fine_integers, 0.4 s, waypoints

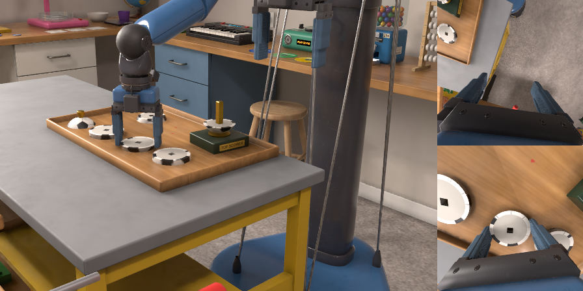R 509 -194 24, 0 0 -100, -50 87 0, 80. L 576 223 275, 0 0 -100, 0 100 0, 94. Base. Camera 1324 651 426, -75 -57 -34, -61 79 1
50943,-19434,2391,8108,-30331,-12,8011,57637,22286,27548,1,-31410,-1,9400,0,0,0

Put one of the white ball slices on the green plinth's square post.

47458,-15844,11182,5445,-30889,11,7600,57637,22286,27551,1,-31413,0,9400,-14,-7,6
